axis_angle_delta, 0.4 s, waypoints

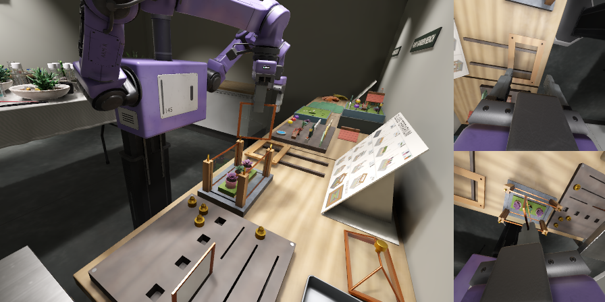R 459 -24 261, 0 -1 -100, 52 -86 1, 2. L 393 234 206, 0 0 -100, -100 -2 0, 67. Base. Camera 689 -560 392, -47 77 -43, 84 54 7

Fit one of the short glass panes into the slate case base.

right position: -3.1 8.6 -3.9; rotation: 0.02 -0.02 -1.00 27.4; gripper: 0.0
left position: 0.0 0.0 0.0; rotation: 0.10 -0.94 -0.34 0.4
base: 0.0 0.0 0.0
